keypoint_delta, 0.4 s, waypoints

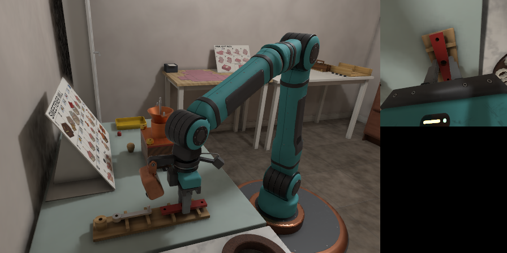R 3 474 569, 0 100 0, 32 0 -95, 25. Base. Camera 506, 2 39 92, 100 -4 0

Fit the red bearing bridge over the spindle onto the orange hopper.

R475405578493500481510500516 B500500500
